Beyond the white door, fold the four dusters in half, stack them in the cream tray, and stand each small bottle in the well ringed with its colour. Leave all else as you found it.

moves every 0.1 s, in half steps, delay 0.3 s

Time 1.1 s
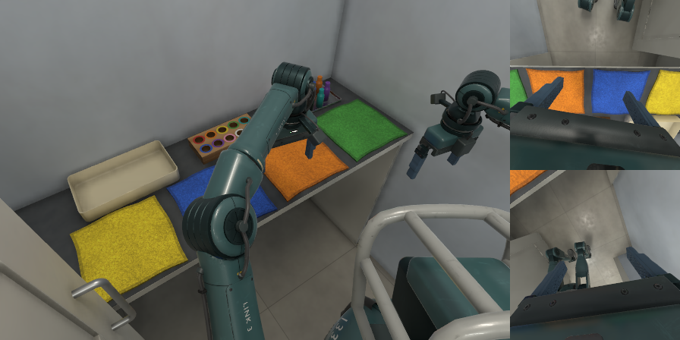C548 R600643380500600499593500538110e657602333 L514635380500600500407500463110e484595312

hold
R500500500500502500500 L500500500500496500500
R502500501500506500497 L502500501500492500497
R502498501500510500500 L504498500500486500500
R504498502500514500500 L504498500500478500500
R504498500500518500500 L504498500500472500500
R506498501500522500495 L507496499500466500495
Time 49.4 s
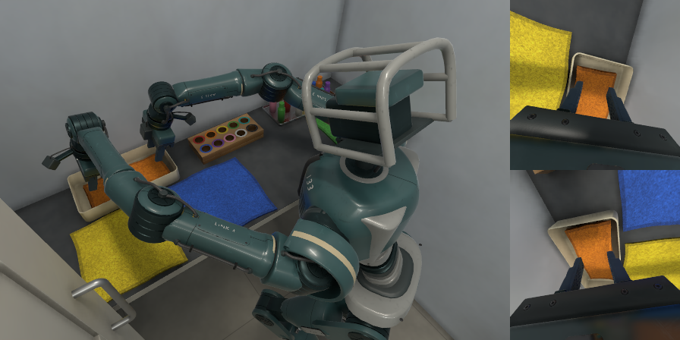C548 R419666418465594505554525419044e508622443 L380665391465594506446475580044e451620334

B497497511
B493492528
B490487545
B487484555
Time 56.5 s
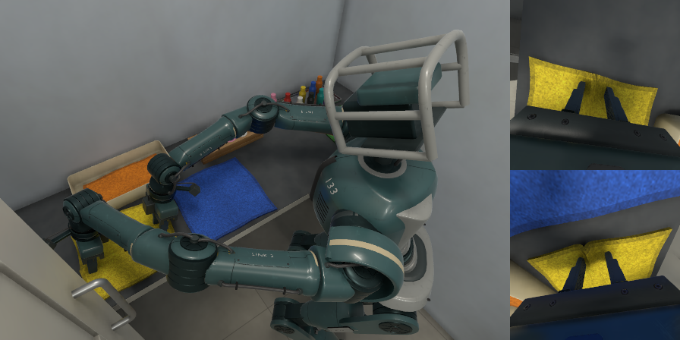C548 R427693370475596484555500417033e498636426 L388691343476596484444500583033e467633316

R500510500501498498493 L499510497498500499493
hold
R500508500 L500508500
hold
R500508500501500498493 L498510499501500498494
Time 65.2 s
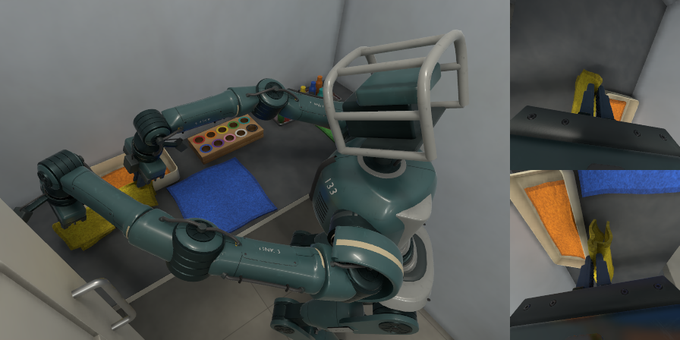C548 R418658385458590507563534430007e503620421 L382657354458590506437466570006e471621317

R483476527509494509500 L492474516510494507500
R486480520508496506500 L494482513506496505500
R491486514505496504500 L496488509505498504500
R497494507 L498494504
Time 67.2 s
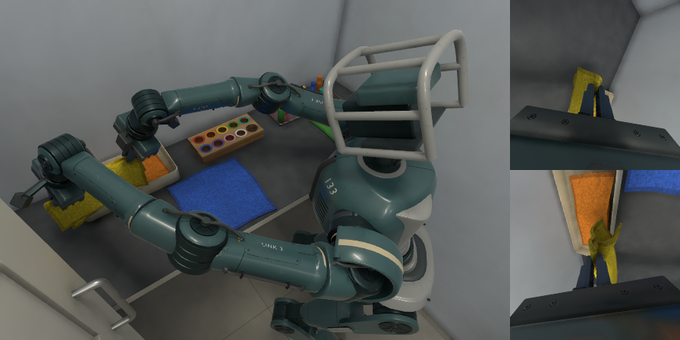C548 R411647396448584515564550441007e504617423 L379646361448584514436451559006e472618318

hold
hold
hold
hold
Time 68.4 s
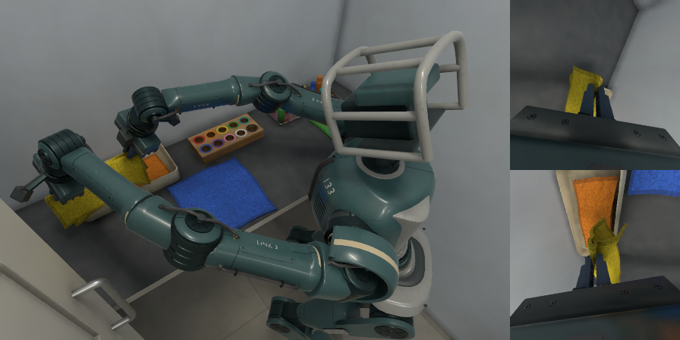C548 R411647399448584516562550440007e505617425 L378646365448584515438451561006e468618321

B510509465
B504504484
R502498496500500500500
hold
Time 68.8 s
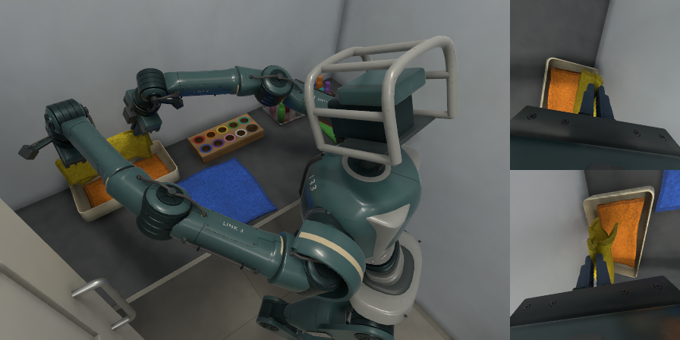C548 R410647424452584525550550430007e507617432 L372647396452584524450451571006e454618336

hold
hold
hold
hold
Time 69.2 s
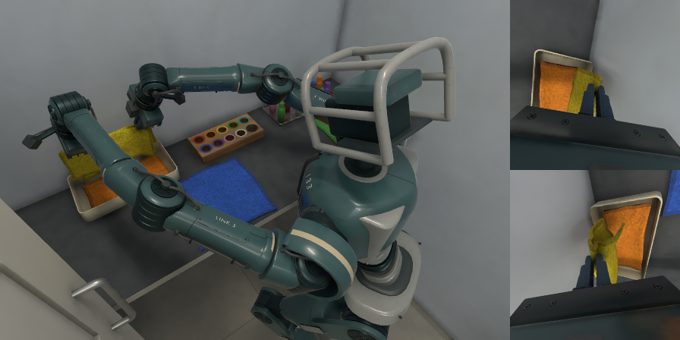C548 R410647428452584526548550428007e507617433 L371646401452584525452451573006e451618338

hold
hold
hold
hold
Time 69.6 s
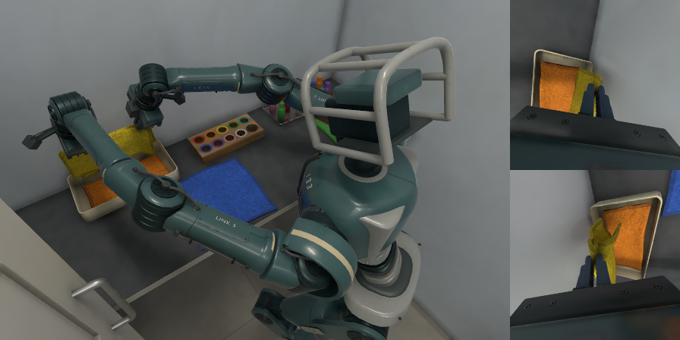C548 R410647428452584526549550428007e507617433 L371646401452584525452451573006e451618338

R496502505504500502500 L498502504504500502500
R493504510506500505500 L494504508506500505500
R489510515507500508500 L489510515510500507500
R488514521511500509500 L487516518512498508500
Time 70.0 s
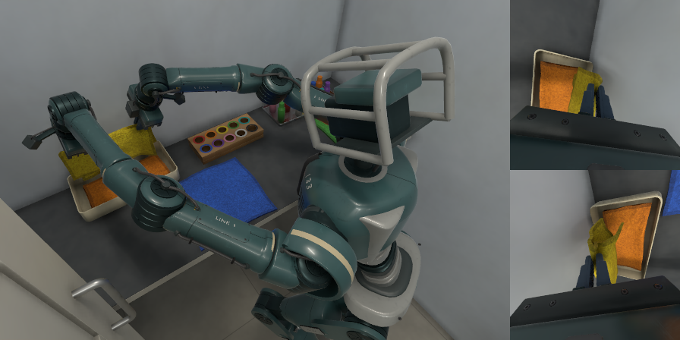C548 R410647428452584526549550428007e507617433 L371646401452584525452451573006e451618338

R486520520512500508500 L487518518512498508500
R486520520510500507500 L488520516510500507500
R488522516506500505500 L489522515508500506500
R491524516505500504500 L489524515505500504500
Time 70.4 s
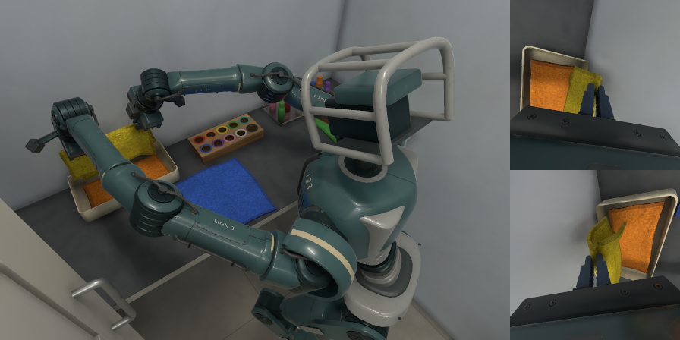C548 R408649430449581530546555431007e507617435 L370648403449581530454445570006e450619336

R491526514503500503500 L491524514503500503500
R491526514504500502500 L491526514504500502500
R492526512505500503500 L492528512505500503500
R493526510505500504500 L493526510505500503500
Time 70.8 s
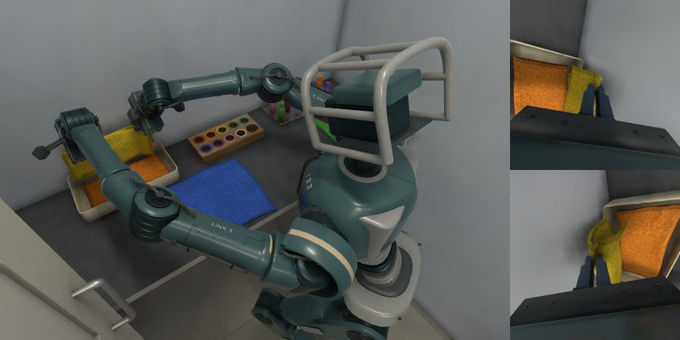C548 R405654434445576535544562435007e507619437 L367653407445576535456438565006e449622335

R499526502501500503500 L499526502502500501500
R505524494498500499500 L506526492496500498500
R510520483494500495500 L510522483493500497500
R514518478490500493500 L514516478492500494500
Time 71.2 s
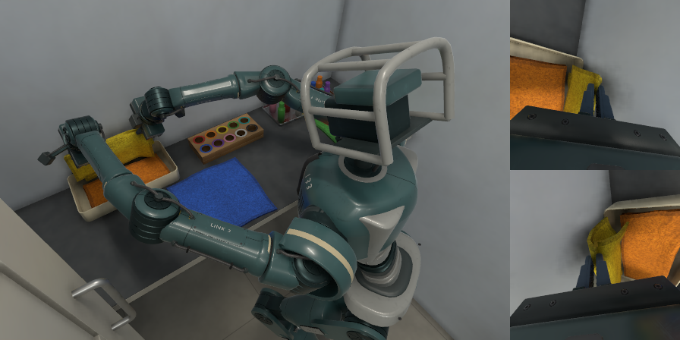C548 R404660437443573537542565437007e507621439 L365659410444574537457435563006e448625336

R516516474488500492500 L516514474490500493500
R516514474488500492500 L516514474488500492500
R516516474489500491500 L518516475486500491500
R517518477487500490500 L517518477487500490500
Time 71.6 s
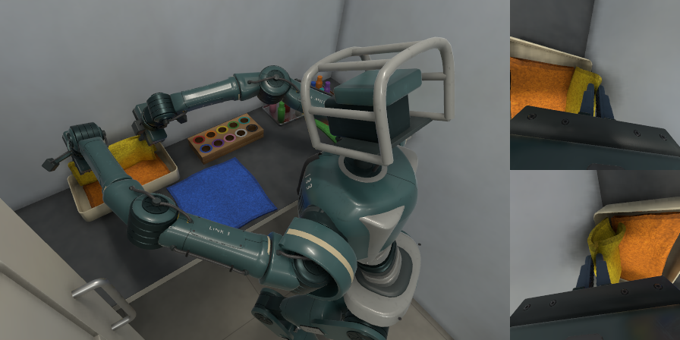C548 R405664435445576535544562435007e507622440 L366663408445576535456438565006e448625333

R514522478486500491500 L514522478487500490500
R513522482488500492500 L512524479488500492500
R509520484492500494500 L509520484492500494500
R507514490494500495500 L507514490494500495500
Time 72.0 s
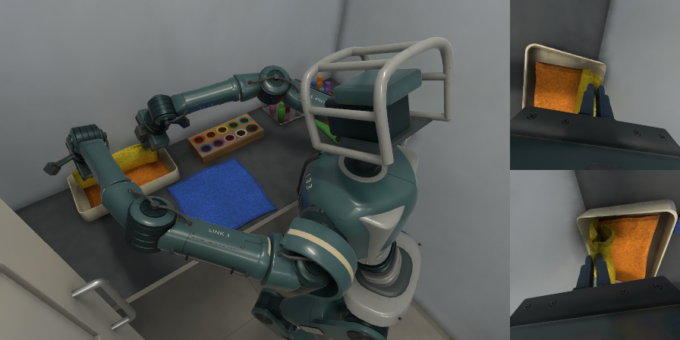C548 R409668429451583527548552429007e506623441 L371667402451583527452448571006e448624331

R505508494 L504508495
hold
hold
hold
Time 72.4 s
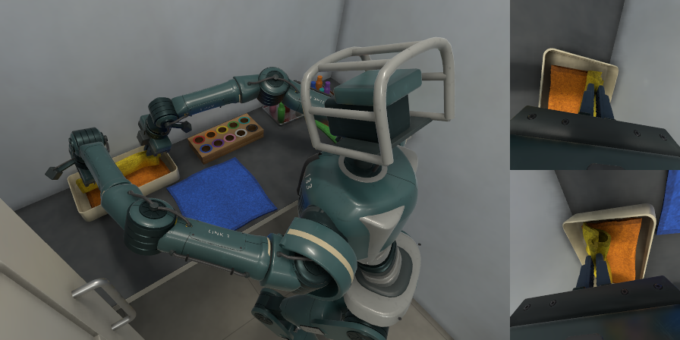C548 R411673425455587521550544426007e506624441 L373671398455587521450456574006e447625330

hold
R501504498498500499500 L502504496498500499500
R503510493495498497500 L503508493495500497500
R507516490491498496500 L508516488491500496500
R509520486492500494500 L510520487490500493500
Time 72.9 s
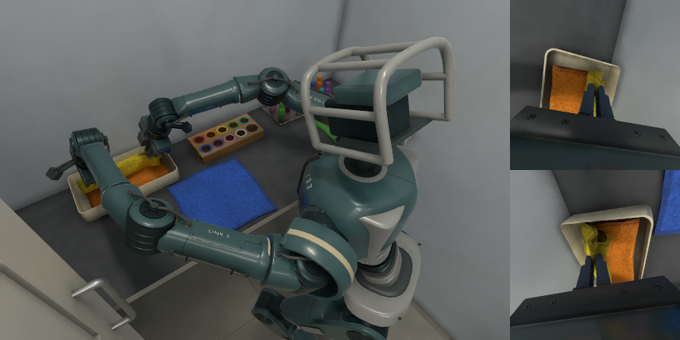C548 R412673425455587521550544425007e506624442 L373672398455587521450456574006e447625330

R509522486490500493500 L509522484490500493500
R509522484490500493500 L509522484490500493500
R510522487490500493500 L509522484490500493500
R511522485488500492500 L509520484488500492500
